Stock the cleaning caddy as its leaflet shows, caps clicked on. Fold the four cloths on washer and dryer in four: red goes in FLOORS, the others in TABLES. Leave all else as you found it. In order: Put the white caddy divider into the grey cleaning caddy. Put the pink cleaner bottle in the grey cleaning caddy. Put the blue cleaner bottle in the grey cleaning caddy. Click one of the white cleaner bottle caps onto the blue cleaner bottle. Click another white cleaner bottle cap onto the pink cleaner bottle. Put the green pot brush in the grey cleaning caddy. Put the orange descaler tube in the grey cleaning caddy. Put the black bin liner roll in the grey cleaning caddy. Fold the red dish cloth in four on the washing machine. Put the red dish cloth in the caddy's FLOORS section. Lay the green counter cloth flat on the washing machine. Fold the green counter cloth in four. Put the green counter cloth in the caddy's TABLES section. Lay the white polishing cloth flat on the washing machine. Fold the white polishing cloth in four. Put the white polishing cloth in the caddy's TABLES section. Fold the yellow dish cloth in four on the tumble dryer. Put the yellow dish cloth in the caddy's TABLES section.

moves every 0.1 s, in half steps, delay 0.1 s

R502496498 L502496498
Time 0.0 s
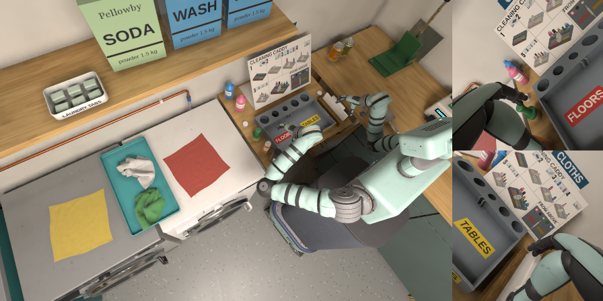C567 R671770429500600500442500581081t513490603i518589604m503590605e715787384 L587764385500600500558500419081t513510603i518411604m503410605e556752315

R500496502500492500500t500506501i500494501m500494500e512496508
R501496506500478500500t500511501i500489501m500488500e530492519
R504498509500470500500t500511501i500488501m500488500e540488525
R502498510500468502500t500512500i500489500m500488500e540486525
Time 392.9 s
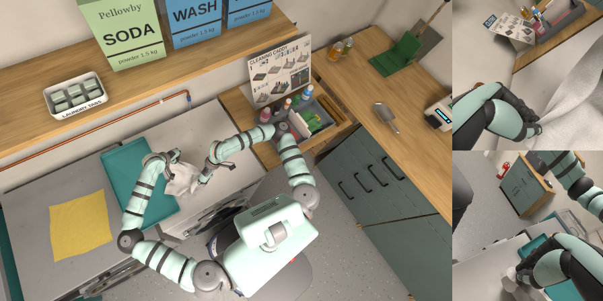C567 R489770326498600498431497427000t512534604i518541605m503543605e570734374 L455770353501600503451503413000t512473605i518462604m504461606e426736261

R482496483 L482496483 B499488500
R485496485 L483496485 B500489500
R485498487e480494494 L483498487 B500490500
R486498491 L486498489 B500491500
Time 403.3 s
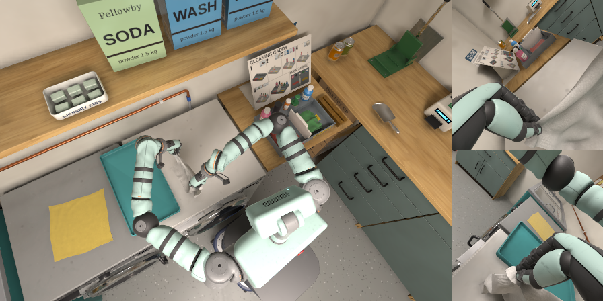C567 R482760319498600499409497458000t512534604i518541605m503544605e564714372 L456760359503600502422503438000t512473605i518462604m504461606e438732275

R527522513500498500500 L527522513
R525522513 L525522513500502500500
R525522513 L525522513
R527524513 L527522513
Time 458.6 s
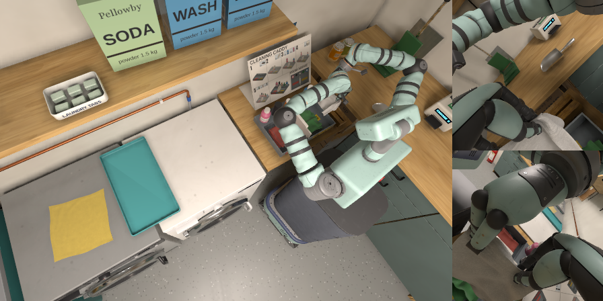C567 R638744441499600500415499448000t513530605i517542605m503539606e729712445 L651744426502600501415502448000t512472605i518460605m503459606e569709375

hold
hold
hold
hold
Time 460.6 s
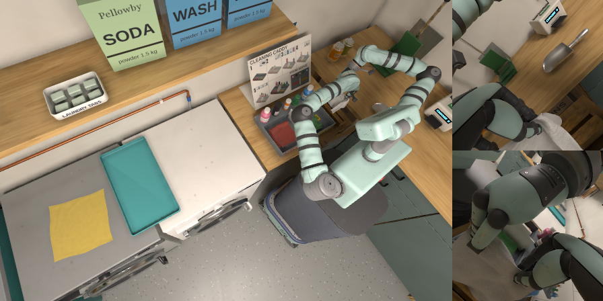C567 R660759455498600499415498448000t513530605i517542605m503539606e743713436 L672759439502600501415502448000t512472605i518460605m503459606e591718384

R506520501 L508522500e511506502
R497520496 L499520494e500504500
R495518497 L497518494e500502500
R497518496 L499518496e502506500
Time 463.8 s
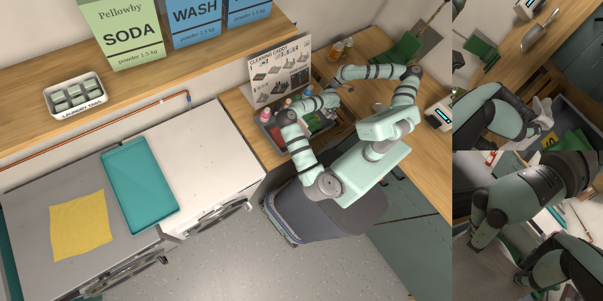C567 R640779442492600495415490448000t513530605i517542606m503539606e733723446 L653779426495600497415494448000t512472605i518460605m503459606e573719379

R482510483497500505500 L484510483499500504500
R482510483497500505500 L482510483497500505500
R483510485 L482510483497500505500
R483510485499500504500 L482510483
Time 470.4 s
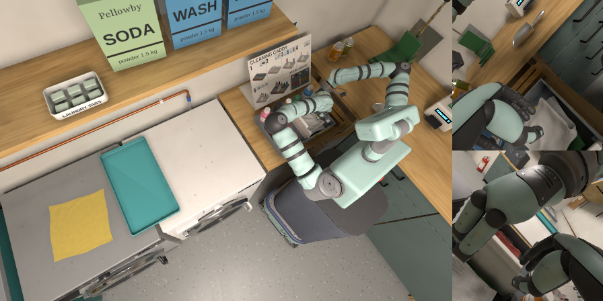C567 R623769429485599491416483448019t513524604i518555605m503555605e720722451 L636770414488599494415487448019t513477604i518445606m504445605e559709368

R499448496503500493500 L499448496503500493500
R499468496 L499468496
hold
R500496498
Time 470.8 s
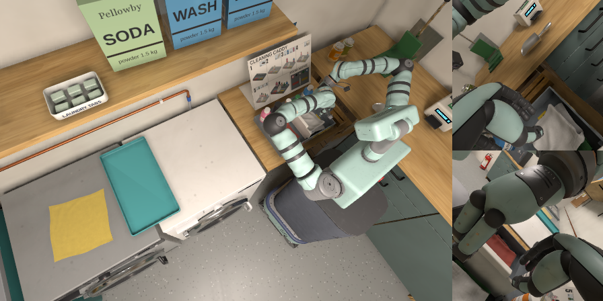C567 R623759429490599493416488448019t513524604i518555605m503555605e719717451 L635760414493600496415491448019t513477604i518445606m504445605e557705365

L500498498
hold
B500502500
B500506500
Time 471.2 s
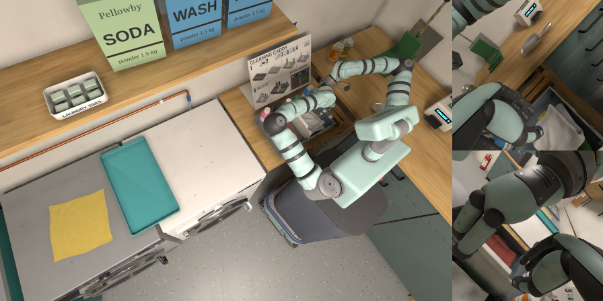C567 R623759430490599493416488448019t513524604i518555605m503555605e719717451 L635760414493600496415491448019t513477604i518445606m504445605e557705365

B500510500
B500514500
B500519500
B501523500
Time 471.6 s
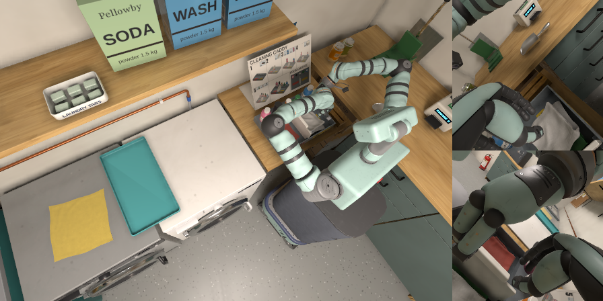C567 R620759427489599493416487448019t513524604i518555605m503555605e715717449 L632760411492600496415491448019t513477604i518445606m504445605e554705363

B501527500
B500531500
B500534500
B501538500
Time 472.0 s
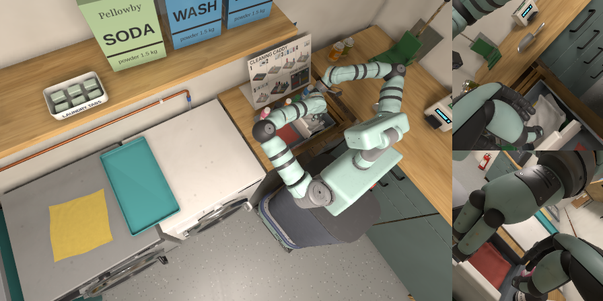C567 R610759420489599493416487448019t513524604i518555605m503555605e705717442 L623760405493600496415491448019t513477604i518445606m504445605e544705356

B501542500
B501545500
B501548500
B501552500
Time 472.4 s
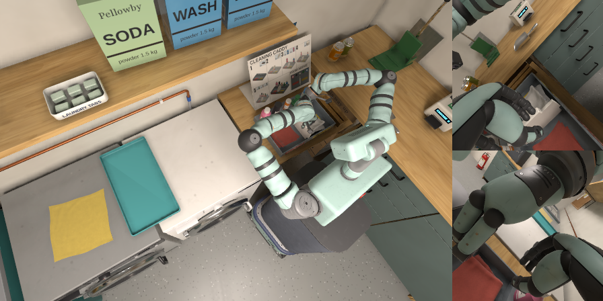C567 R596759410489599493416487448019t513524604i518555605m503555605e691717431 L608760394492600496415491448019t513477604i518445606m504445605e529705345

B500555500
B500557500
B501560500
B501563500
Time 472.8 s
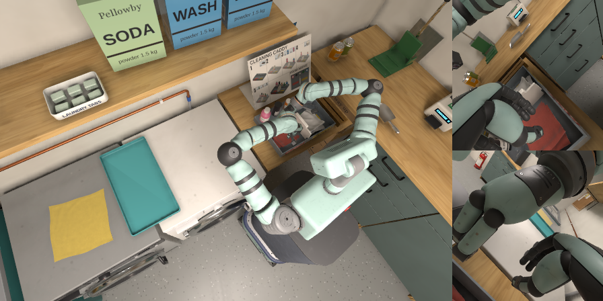C567 R576759395489599493416487448019t513524604i518555605m503555605e671717417 L588760380493600496415491448019t513477604i518445606m504445605e510705331

B501565500
B501566500
B501568500
B501570500
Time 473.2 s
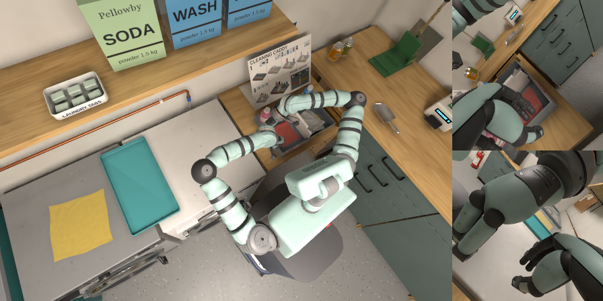C567 R553759379490599493416488448019t513524604i518555605m503555605e648717400 L565760363493600496415491448019t513477604i518445606m504445605e487705314

B502571500
B501572500
B501573500
B501574500
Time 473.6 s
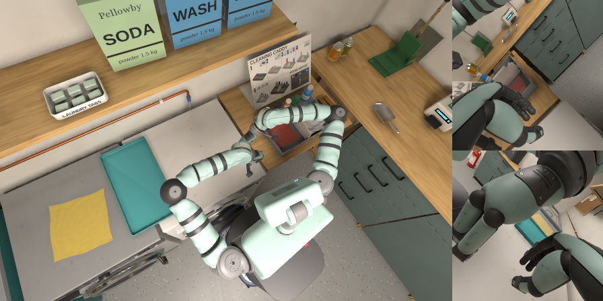C567 R527759360489599493416487448019t513524604i518555605m503555605e623717381 L540760344493600496415491448019t513477604i518445606m504445605e461705296

B501575500
B501574500
B501574500
B501574500
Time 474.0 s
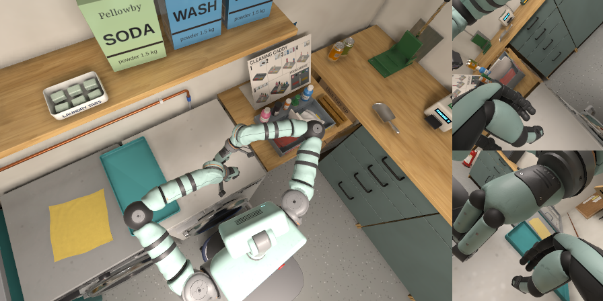C567 R501759341490599493416488448019t513524604i518555605m503555605e596717362 L513760325493600496415491448019t513477604i518445606m504445605e435705277

B501573500
B501572500
B501571500
B501570500
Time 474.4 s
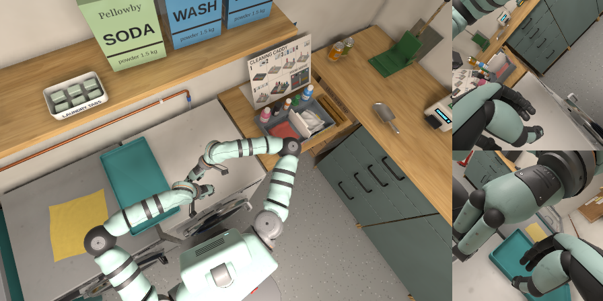C567 R474759322490599493416488448019t513524604i518555605m503555605e570717343 L487760306493600496415491448019t513477604i518445606m504445605e408705258

B501569500
B501567500
B501564500
B501562500
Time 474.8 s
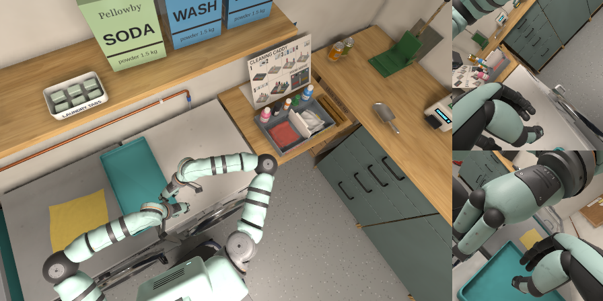C567 R449759303490599493416488448019t513524604i518555605m503555605e545717325 L462760288493600496415491448019t513477604i518445606m504445605e384705240

B501560500
B501557500
B501554500
B501552500
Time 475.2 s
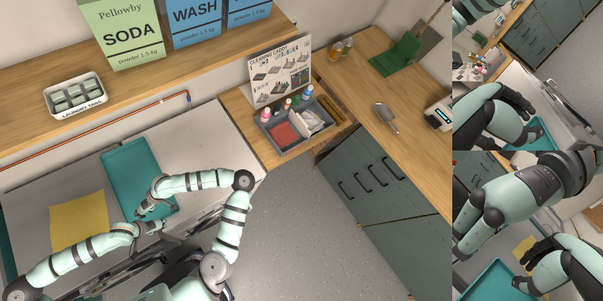C567 R428759288490599493416488448019t513524604i518555605m503555605e523717309 L440760272493600496415491448019t513477604i518445606m504445605e362705224

B501549500
B501546500
B500542500
B500538500
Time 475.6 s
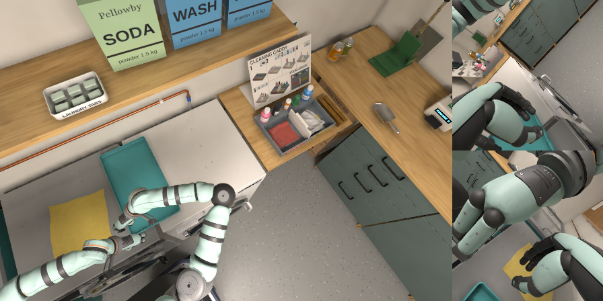C567 R410759275490599493416488448019t513524604i518555605m503555605e505717297 L422760259493600496415492448019t513477604i518445606m504445605e344705211

B501534500
B501531500
L502498502 B500527500
B500523500
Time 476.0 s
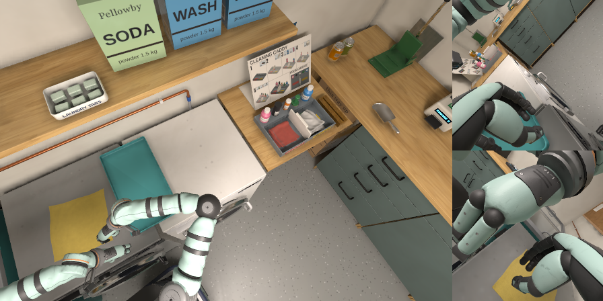C567 R397759266490599493416488448019t513524604i518555605m503555605e493717287 L409760250493600496415491448019t513477604i518445606m504445605e331705202

B501519500
B501515500
B500510500
B500506500
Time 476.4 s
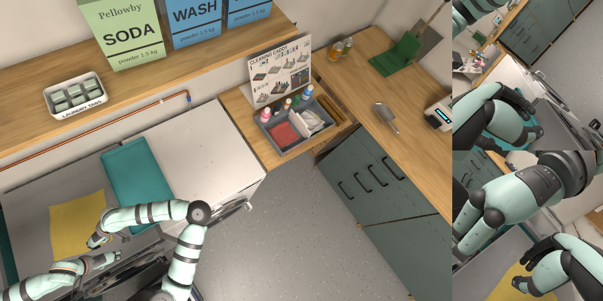C567 R390759261490599493416488448019t513524604i518555605m503555605e486717282 L402760245493600496415492448019t513477604i518445606m504445605e324705197

hold
hold
hold
hold
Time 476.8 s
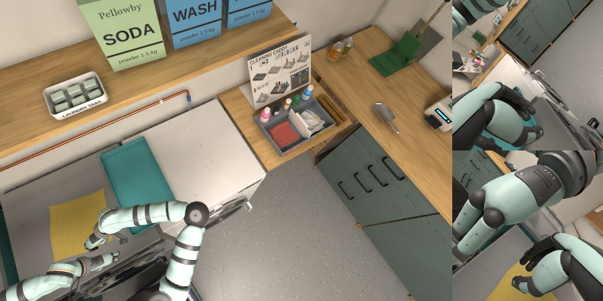C567 R389759260490599493416488448019t513524604i518555605m503555605e484717281 L401760244493600496415491448019t513477604i518445606m504445605e323705196

hold
R497498496500502500500t500499500i500501500m500501500 L495498495500498500500t500501500i500499500m500499500
R495500505500514500500t500493500i500506500m500506500 L475498495502488500500t500506500i500494500m500493500
R491502514502528498500t500488500i500512500m500512500 L452500493502476498500t500512500i500488500m500488500
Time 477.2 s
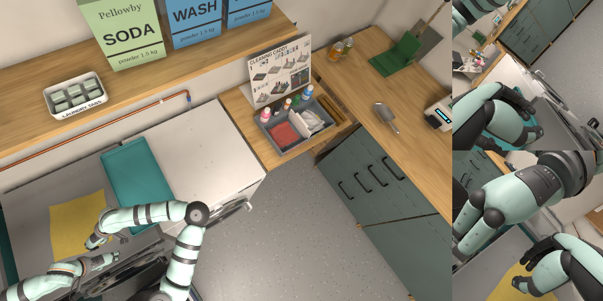C567 R389759260489599493415487448019t513524604i518555605m503555605e484717281 L401760244493600495415491448019t513477604i518445606m504445605e323705196

R487504517502534498500t500486500i500514500m500514500 L441502491502472498500t500514500i500486500m500486500
R487504517502536498500 L439502491504472497500m500490500
R487504519502536498500t500494500 L440502493504472499500
R487504519500536498500 L442502493502472500500
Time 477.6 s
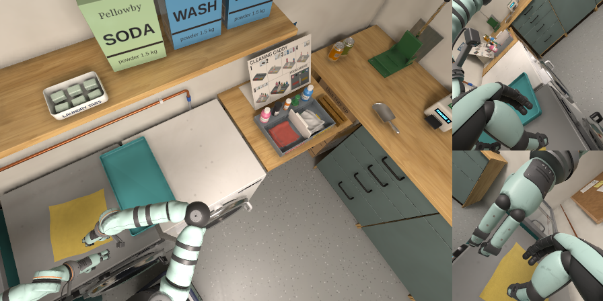C567 R386761264490599496405489470046t513511604i518569605m503569605e485715281 L389761243495600496427494432046t513489604i518431606m504432605e315703187

R489504518500534498500 L442500493502472500500
R489504518502534498500 L442502493502472498500
R487504517502536498500 L442502493502472498500
R487504517502536498500 L441502491502472500500
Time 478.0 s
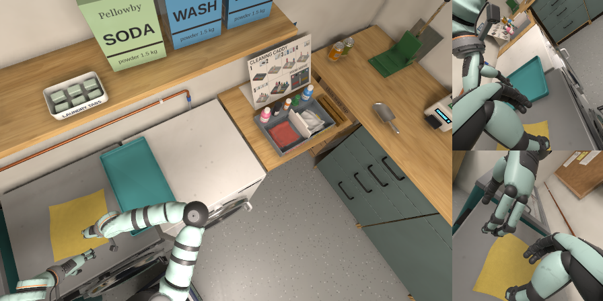C567 R384762269491600499400491496050t513508604i518570605m503571605e483713281 L376762243498600497444496418050t513492604i518430606m504430605e309702178

R487504519502536498500 L441502491502472500500
R487504519502536498500 L444502495502472500500
R485504515500534498500e468490504 L447504508502472500500
R483506509500534498500 L447506523502472500500
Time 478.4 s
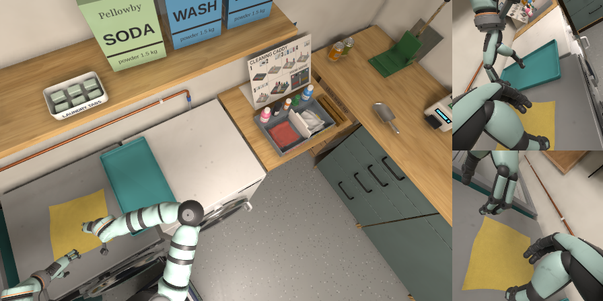C567 R381764274493600502403493523050t513508604i518570605m503571605e479712282 L363763242499600498463498407050t513492604i518430606m504430605e304702169

R482506510500534498500 L448510528502472500500
R482506510500534500500 L449510530502472502500
R482506510500534500500 L448508528502472502500
R483508507498534498500 L450508528502472502500
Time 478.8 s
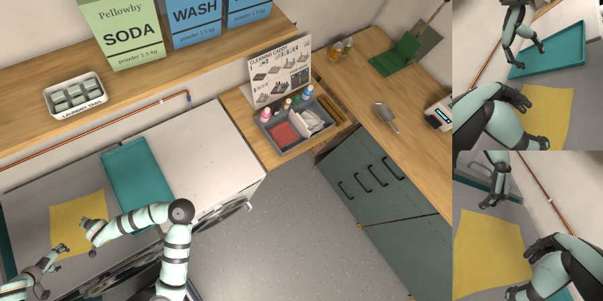C567 R377766277495600502412494548050t513508604i518570605m503571605e471710283 L351765248500600499484499401050t513492604i518430606m504430605e303704168

R481506508500536498500 L450508528502472502500
R481506508500534498500 L450508528502472502500e505504513
R482506510500534498500 L448508528502472500500e505502513
R482506510500534500500 L448506528502472500500
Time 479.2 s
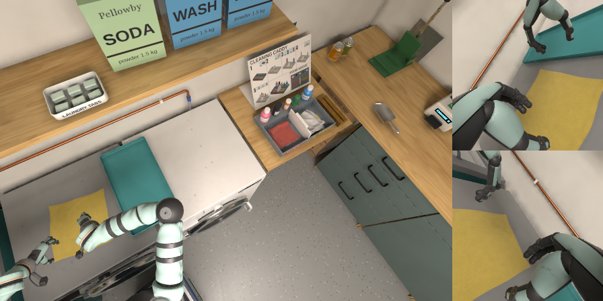C567 R373768279497600502428496569050t513508604i518570605m503571605e461709283 L340768255500600500505500400050t513492604i518430606m504430605e303705169

R483506507500534500500 L450506528502472502500
R483510507500534498500 L450510528502472502500
R482506510500534498500 L450508528502472502500
R483506509500532498500 L454508525502474502500
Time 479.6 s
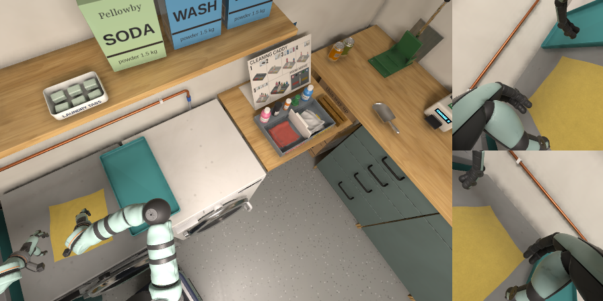C567 R368770282499600502448497586050t513508604i518570605m503571605e451707282 L328770261500600501526501404050t513492604i518430606m504430605e304706173

R491502506500520500500 L472504516
L493498503500496502500
hold
hold
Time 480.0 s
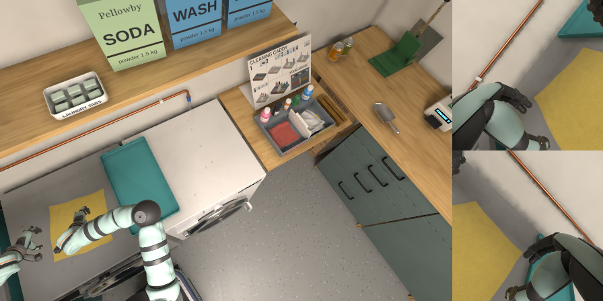C567 R366772284500600502462498593050t513508604i518570605m503571605e445706280 L321772265499600502538502407050t513492604i518430606m504430605e305708175

hold
hold
L502498500
R502498500 L502498500
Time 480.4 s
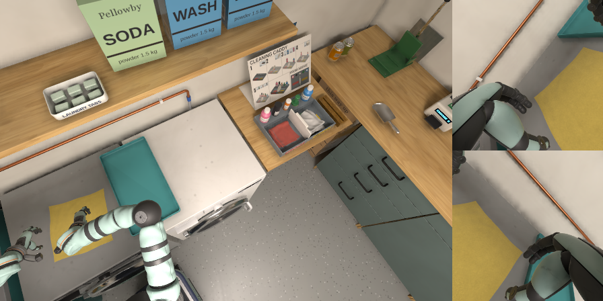C567 R366771284499600502462498593050t513508604i518570605m503571605e445706280 L321771265499600502538502407050t513492604i518430606m504430605e305708175

R502498500
hold
hold
R497524507 L498524509
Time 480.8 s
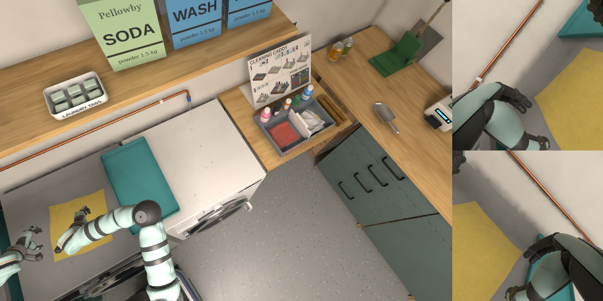C567 R366772284499600502462498593050t513508604i518570605m503571605e445707280 L322772266499600502538502407050t513492604i518430606m504430605e305708175

R495550515500502500500 L494550520
R494560522 L491560526502502500500
R494560524500502500500 L490560524502504500500
R494558520 L492558522
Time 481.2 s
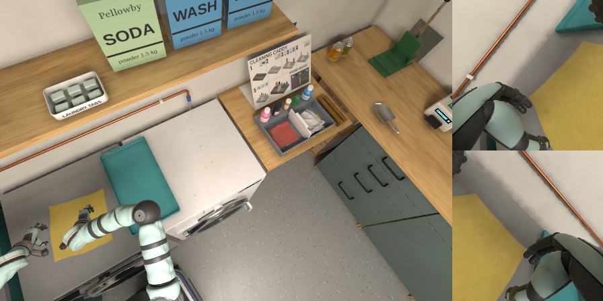C567 R365783288500600502463498593050t513508604i518570605m503571605e443713282 L320783270499600502537502407050t513492604i518430606m504430605e305714179

R493556518500502502500 L494556522500502500500
R496556519 L494558522e514542532
R496556519500502502500 L492556520502502500500
R498542511e485528499 L496540511
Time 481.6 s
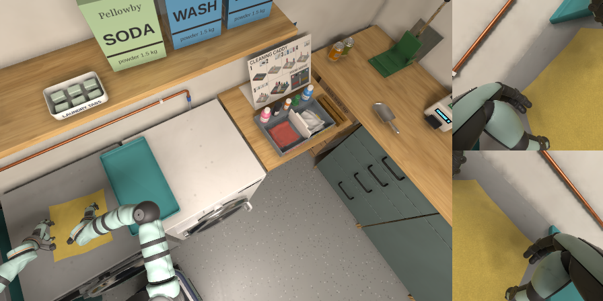C567 R363796292500600502464498593050t513508604i518570605m503571605e440722283 L318796275500600502535502406050t513492604i518430606m504430605e307724185

R500524502 L498524502
R501516496 L502518498
R501516496 L503516495
R502512500 L502512498
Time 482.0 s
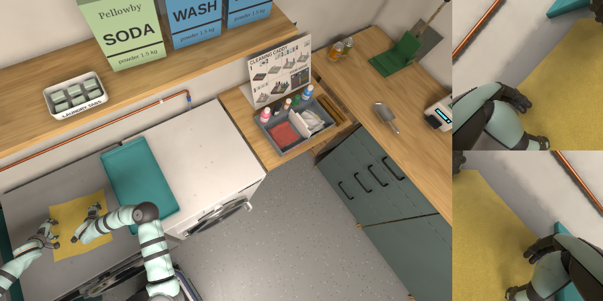C567 R363803293499600502465498594050t513508604i518570605m503571605e439727283 L317803277500600502535502406050t513492604i518430606m504430605e308729187

R502508500 L500508498
R500506500 L502506498
R500504498 L502504498
L502502498
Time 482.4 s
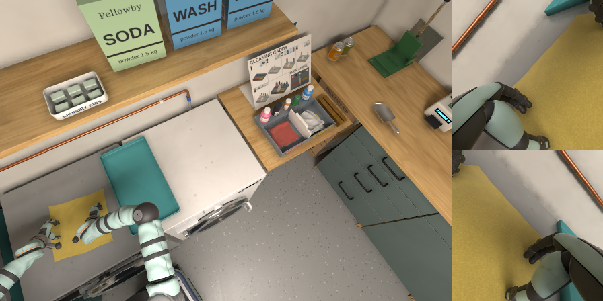C567 R363805294499600502465498594050t513508604i518570605m503571605e438729283 L317805277500600502535502406050t512492604i518430606m504430605e308731187

R502500498
hold
hold
Rt500506500i500494500m500495500 Lt500494501i500505500m500505500
L502500498
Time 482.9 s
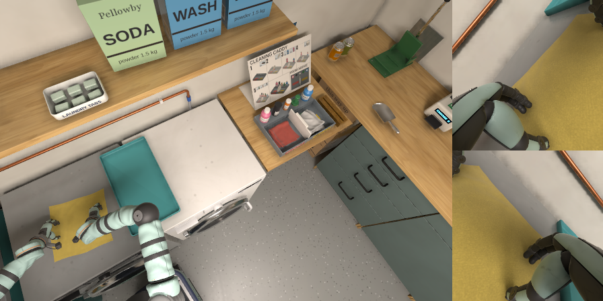C567 R363805293499600501465498594050t513508604i518570605m503571605e438729283 L317805277500600502535502406049t512491604i518430606m504430605e309731188

Rm500495500 Lm500505500
Rt500505500i500495500m500495500 Li500505500m500505500
Rt500504500i500495500m500495500 Lt501496500i500506500m500505500
Rt500504500m500495500 L500502500t501495500m500505500
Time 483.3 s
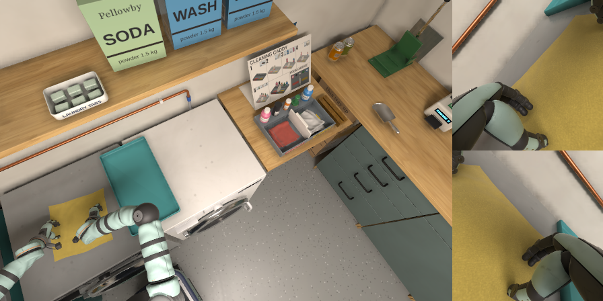C567 R363805293499600501465498594040t512513604i518564605m503565605e438729283 L317805276500600502535502406041t512488605i518435606m504435605e309731188

Rt500504500i500496500m500495500 Li500506500m500505500
Rt500504500i500496500m500495500 Lt501495500i500506500m500505500
Rt500505500i500496500m500495500 Lt501494500i500506500m500505500
Ri500496500m500495500 Lt501494500i500506500m500505500
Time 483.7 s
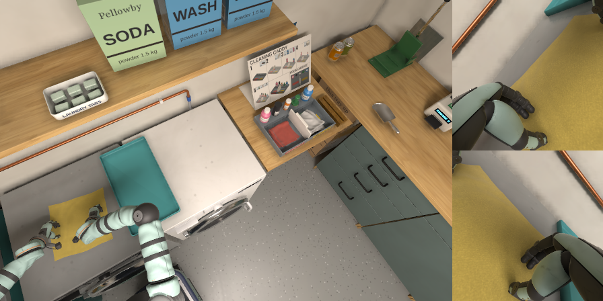C567 R363805293499600501465498594031t512515604i518559605m503559605e438729283 L317805276500600502535502406031t512486605i518442606m504442605e309731188

Rt500505500i500496500m500495500 Lt500493500i500506500m500505500
Rt500505500i500496500m500495500 Lt500493500i500506500m500505500
Rt500505500i500496500m500495500 Lt500493499i500506499m500505500
Rt500505500i500496500m500495500 Lt501492499i500507499m500505500
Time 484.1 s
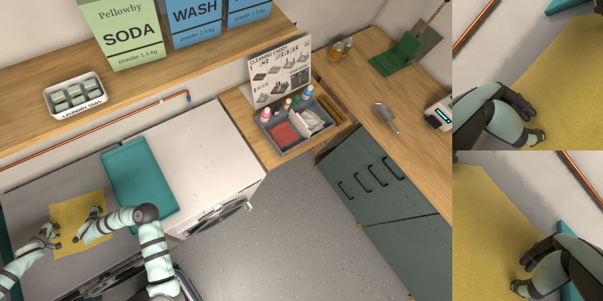C567 R363805293499600501465498594022t512519605i518554605m503553605e438729283 L318805276500600502535502406020t512481605i518449606m504448605e309731188

Rt500505500i500496500m500495500 Lt501493500i500506500m500505500
Rt501505500i500496500m500495500 Lm500505500
Rt501506500i500496500m500495500 Lt500495500i500505500m500505500
Rt500506500i500495500m500495500 Lt500493500i500506499m500505500
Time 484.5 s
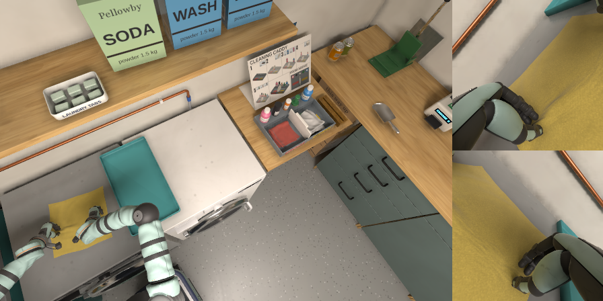C567 R363805293499600502465498594011t512524605i518549605m503547605e438729283 L317805277500600502535502406007t513474605i518456606m504453605e309731188

Rt500506500i500495500m500494500 Lt500493500m500505500
Rt500506500i500495500m500494500 Lt500493500m500505500
Rt500506500i500495500 Lt500492499m500505499
Rt500507500i500495499 Li500501500m500502499
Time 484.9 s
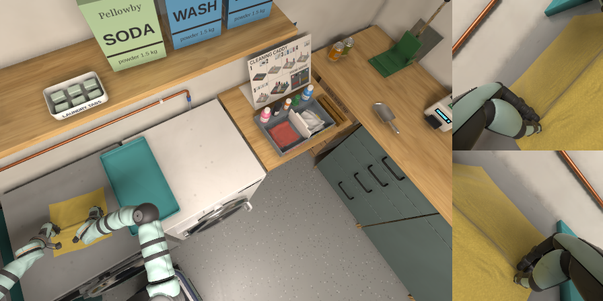C567 R363805293499600502465498594000t512530605i518544606m503541606e438729283 L318805277500600502535502406000t512470606i518460605m504459606e309731188

Rt500508499i500495498 Lt501490497i499504499m500503498
Rt500507498i499497499m500497498 Lt501486495i499507497m500505497
Rt501511496i499495498m501496498
Rt501514495i499493497m501495497
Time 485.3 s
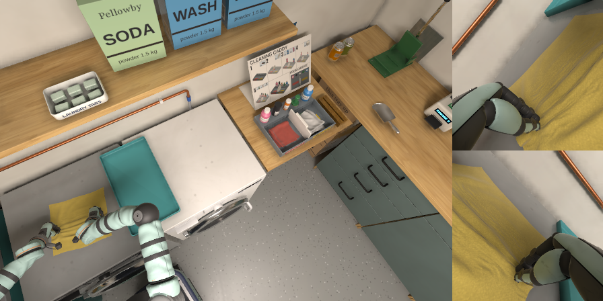C567 R362805293499600502465498594000t512532606i518540605m503540606e438729283 L318805277500600502535502406000t512467605i518460605m503459606e309731188

Ri499493497
Lm501504498
Lt501488496
hold
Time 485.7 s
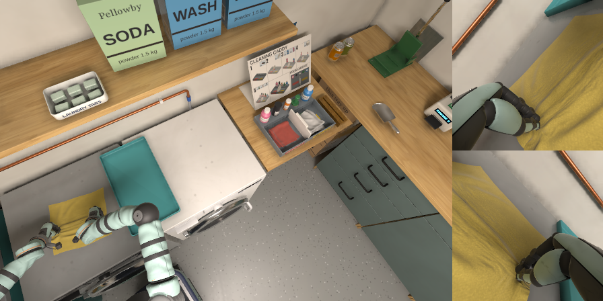C567 R362805293499600502465498594000t511535605i518539605m504538605e438729283 L318805277500600502535502406000t513466605i518460605m503460605e309731188

hold
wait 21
R502492498 L500494498
R502484498 L500486498
R502478500 L502480498
